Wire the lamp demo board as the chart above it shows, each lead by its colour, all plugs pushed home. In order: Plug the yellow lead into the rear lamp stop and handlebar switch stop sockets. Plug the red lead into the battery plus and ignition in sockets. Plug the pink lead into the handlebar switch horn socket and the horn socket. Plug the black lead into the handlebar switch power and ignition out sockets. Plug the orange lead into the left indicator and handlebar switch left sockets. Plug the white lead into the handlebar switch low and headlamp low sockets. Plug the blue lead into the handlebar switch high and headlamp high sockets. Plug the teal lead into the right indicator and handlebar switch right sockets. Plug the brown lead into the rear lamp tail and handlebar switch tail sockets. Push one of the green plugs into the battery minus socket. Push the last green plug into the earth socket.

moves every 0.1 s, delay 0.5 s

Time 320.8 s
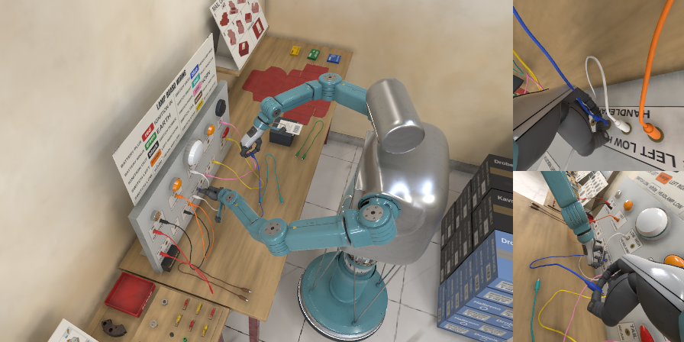C550 R493784508500600500415500447000t518536606i519556607m507545563e573737560 L441808482408504538470429436002t517466606i519444609m506454562e516757397

L491500501
Rt502513494i503486490
hold
hold
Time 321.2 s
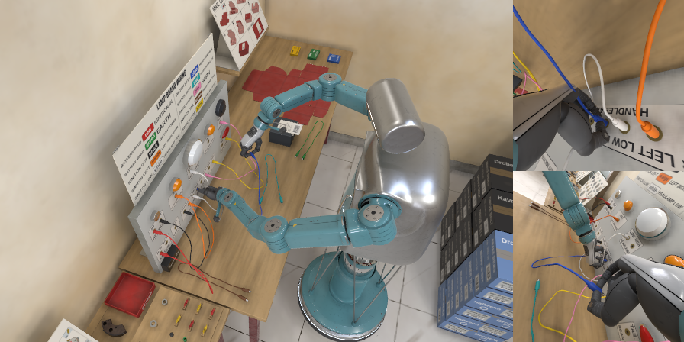C550 R493784508500600500415500447000t518536606i519556607m507545563e573737560 L440808482408504538470429436002t517466606i519444609m506454562e516756398

L495500500
L498500500
L499500500
L500500500
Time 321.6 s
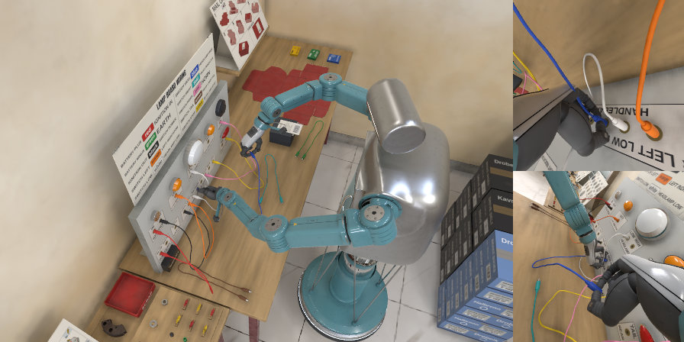C550 R493784508500600500415500447000t518536606i519556607m507545563e573737560 L440808482408504538470430436002t517466606i519444608m506454562e516756399

L500500500
hold
hold
hold
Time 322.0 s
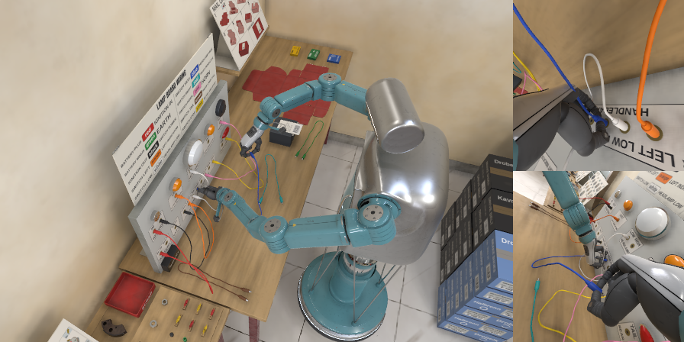C550 R493785508500600500415500447000t518536606i519556607m507545563e573737560 L440808482408504538471429436002t517466607i519444609m506454562e516756398

L501500500
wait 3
Lt503485491i503513490m500501503
L502500500t501497497i500500496m500501506
Lt501506500i499490499m500502508
Lt500507500i499489499
Lt500508501i499489500m500500503
Lt500504500i499496500m500500504
L499500500t500501500
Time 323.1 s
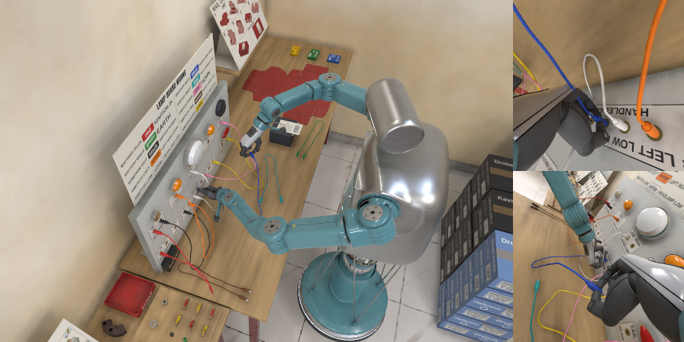C550 R493785508500600500415500447000t518536606i519556607m507545563e573737560 L440808482408504538471429436001t517466607i518444608m506456565e516757397

hold
Lt500499500i500501500
L503499500
L515495500
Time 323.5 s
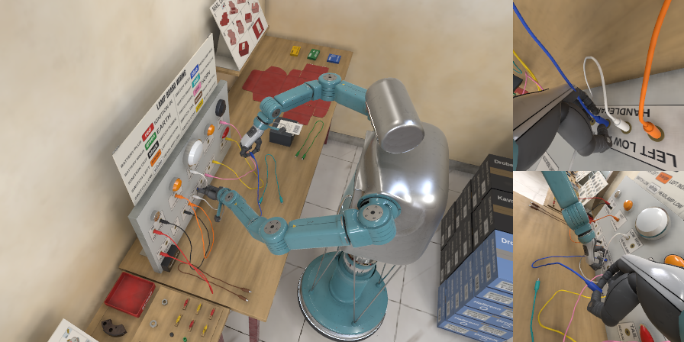C550 R493785508500600500415500447000t518536606i519556607m507545563e573737560 L441808482408504538471429436015t517474607i517432607m506456572e516757397

L528489499
L540479496500501500500
L548472494500502500500
L549464492500505501500
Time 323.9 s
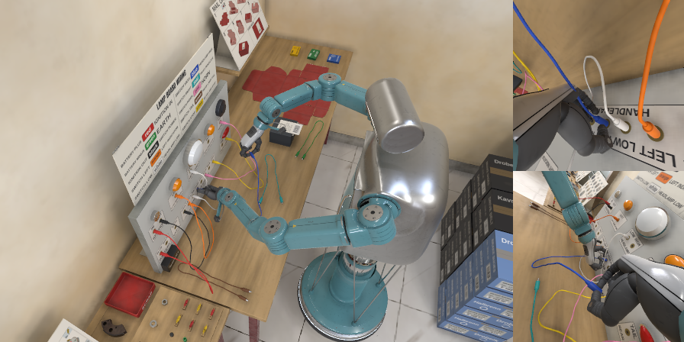C550 R493785508500600500415500447000t518536606i519556607m507545563e573737560 L441808482408504538471429436013t517473607i517433608m507457574e516757397

R502500501 L548459492501508501500
R511499504500498500500 L550462500501510501500
R521497509500495501500 L553467511500512501500
R530497514500493501500 L555475523500512501500
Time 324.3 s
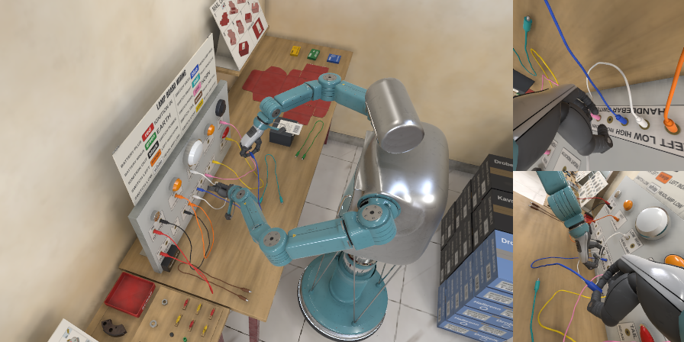C550 R493785508500600500415500447000t518536606i519556607m507545563e573737560 L457800481408504539470429436013t517473607i517433608m507457574e515757384

R533497515500492500500 L555482531501512500500
R529497513500492499500 L555485534501512500500
R522497509500493499500 L554486533501512501500
R512499505 L550487531501511501500
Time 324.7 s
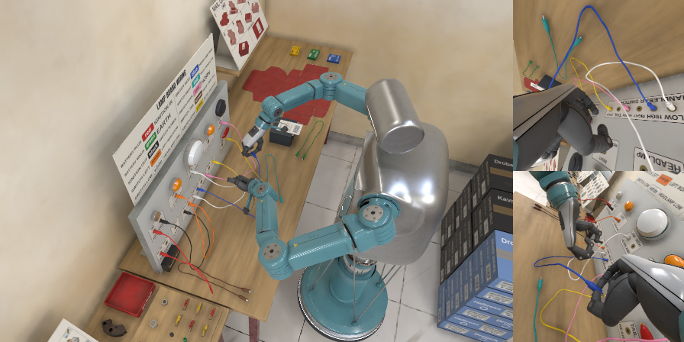C550 R497784510500600500417500444000t518536606i519556607m507545563e577737563 L479784481415502552462429441013t517473607i517433608m507457574e514750374

L545488528500511501500
R500500500 L535491521500509500500
L524493515500506500500
L512496508
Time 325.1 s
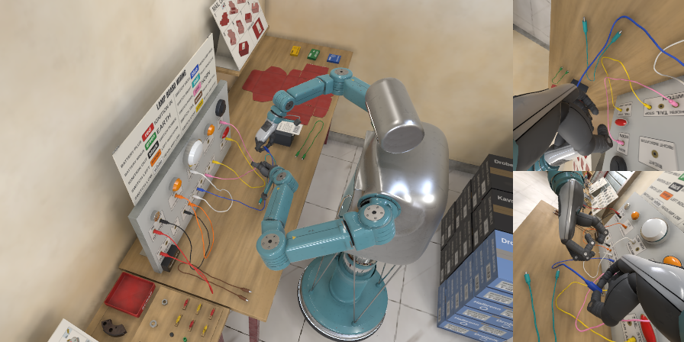C550 R509783515499600500424500435000t518536606i519556607m507545563e588736570 L503777496425501566453429447013t517473607i517433608m506457574e513750384

L504499502
hold
hold
hold
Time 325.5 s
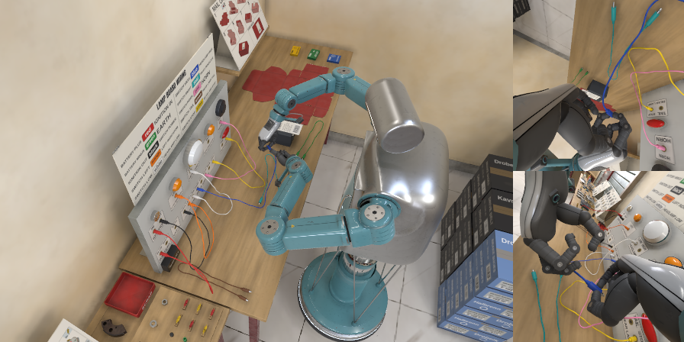C550 R510783516500600500424500434000t518536606i519556607m507545563e589736570 L519772506434500575447429453013t517473607i517433608m506457574e512749394

hold
hold
hold
L494508506502501501500
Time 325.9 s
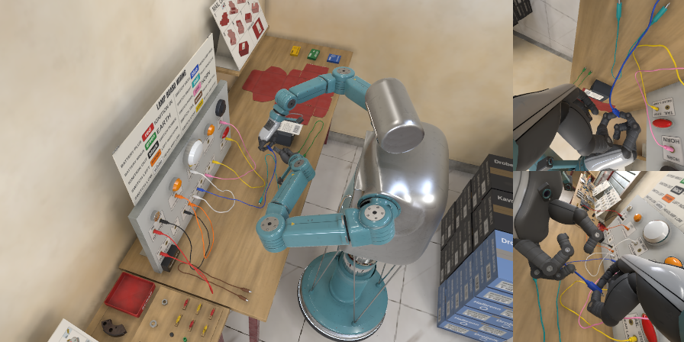C550 R510783516500600500424500434000t518536606i519556607m507545563e589736570 L520772506434500575447429454013t517473607i517433608m507457574e512749395

Rt501513494i504486489 L489516513504502503500
L487518516504502503500
L486516515504502503500
L488511513
